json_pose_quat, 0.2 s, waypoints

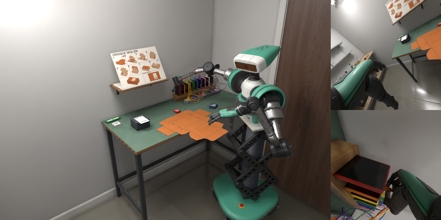R 375 -771 1018, -80 -45 -40, 47 -88 5, 0, tips 12 39 104, 18 59 107, 6 45 63, -10 43 56, -22 42 51. L 368 344 1128, 24 -14 -96, -84 46 -27, 96, tips 15 12 123, 21 -106 124, 4 -106 125, -13 -107 122, -28 -104 102. Base. Camera 778 1450 1763, -9 -90 -42, -99 11 -4
{"right": {"position": [0.375, -0.771, 1.018], "rotation": [0.155, 0.814, 0.190, -0.526], "gripper": 0.000, "thumb": [0.012, 0.039, 0.104], "index": [0.018, 0.059, 0.107], "middle": [0.006, 0.045, 0.063], "ring": [-0.010, 0.043, 0.056], "little": [-0.022, 0.042, 0.051]}, "left": {"position": [0.368, 0.344, 1.128], "rotation": [0.068, -0.505, 0.852, -0.120], "gripper": 0.096, "thumb": [0.015, 0.012, 0.123], "index": [0.021, -0.106, 0.124], "middle": [0.004, -0.106, 0.125], "ring": [-0.013, -0.107, 0.122], "little": [-0.028, -0.104, 0.102]}, "base": [0.000, 0.000, 0.000]}

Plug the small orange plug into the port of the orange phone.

{"right": {"position": [0.374, -0.774, 1.017], "rotation": [0.123, 0.808, 0.211, -0.535], "gripper": 0.001, "thumb": [0.020, 0.055, 0.095], "index": [0.022, 0.041, 0.096], "ring": [-0.011, 0.043, 0.056], "little": [-0.021, 0.041, 0.051]}, "left": {"position": [0.370, 0.342, 1.129], "rotation": [0.069, -0.505, 0.852, -0.119]}}
